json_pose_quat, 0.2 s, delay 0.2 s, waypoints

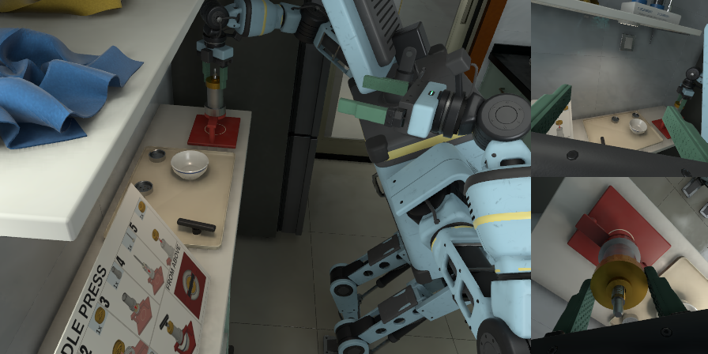R 585 -370 191, 0 0 -100, -81 59 0, 58. L 274 264 490, 89 -45 -7, -46 -89 -5, 110. Base. Camera 425 893 789, -2 -79 -61, -100 -3 7
{"right": {"position": [0.585, -0.370, 0.191], "rotation": [0.002, 0.455, -0.890, 0.001], "gripper": 0.058}, "left": {"position": [0.274, 0.264, 0.490], "rotation": [0.142, 0.706, -0.190, 0.667], "gripper": 0.110}, "base": [0.000, 0.000, 0.000]}

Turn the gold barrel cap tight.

{"right": {"position": [0.586, -0.371, 0.192], "rotation": [0.001, 0.368, -0.930, 0.000], "gripper": 0.048}}
